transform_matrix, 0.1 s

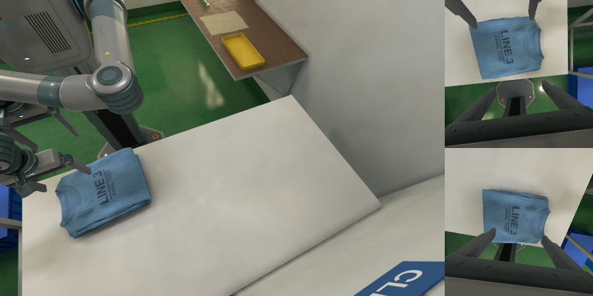R 526 -95 271, -14 1 -99, 0 -100 -1, 126. L 349 -110 271, 5 1 -100, 0 -100 -1, 126. Base. Camera 952 233 921, -42 26 -87, 45 89 5
right matrix: 0.990 -0.004 -0.142 0.526 -0.002 -1.000 0.011 -0.095 -0.142 -0.010 -0.990 0.271; gripper: 0.126
left matrix: 0.999 0.004 0.046 0.349 0.004 -1.000 0.005 -0.110 0.046 -0.005 -0.999 0.271; gripper: 0.126
base: 0.000 0.000 0.000

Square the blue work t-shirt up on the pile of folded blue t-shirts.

done
